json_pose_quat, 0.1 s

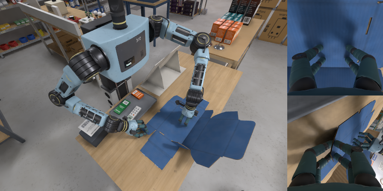R 283 -145 832, 45 61 -65, 12 68 73, 0, tips 19 -9 128, 19 4 129, -19 2 128, -19 -10 130. L 438 74 817, 0 0 -100, 1 100 0, 53, tips 19 33 131, 19 -37 131, -19 -34 131, -19 35 131. Base. Camera 558 -421 1566, -46 49 -74, 77 64 -6
{"right": {"position": [0.283, -0.145, 0.832], "rotation": [0.189, 0.148, 0.896, 0.374], "gripper": 0.000, "thumb": [0.019, -0.009, 0.128], "index": [0.019, 0.004, 0.129], "middle": [-0.019, 0.002, 0.128], "ring": [-0.019, -0.010, 0.130]}, "left": {"position": [0.438, 0.074, 0.817], "rotation": [0.001, 0.006, 1.000, 0.000], "gripper": 0.053, "thumb": [0.019, 0.033, 0.131], "index": [0.019, -0.037, 0.131], "middle": [-0.019, -0.034, 0.131], "ring": [-0.019, 0.035, 0.131]}, "base": [0.000, 0.000, 0.000]}

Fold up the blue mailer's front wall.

{"right": {"position": [0.285, -0.146, 0.832], "rotation": [0.167, 0.158, 0.901, 0.368], "thumb": [0.019, 0.015, 0.113], "index": [0.019, -0.033, 0.096], "middle": [-0.019, -0.033, 0.097], "ring": [-0.019, 0.031, 0.096]}, "left": {"position": [0.438, 0.077, 0.805], "rotation": [0.002, 0.005, 1.000, -0.001], "gripper": 0.062, "thumb": [0.018, 0.036, 0.132], "index": [0.019, -0.041, 0.132], "middle": [-0.019, -0.030, 0.131], "ring": [-0.019, 0.033, 0.131]}}
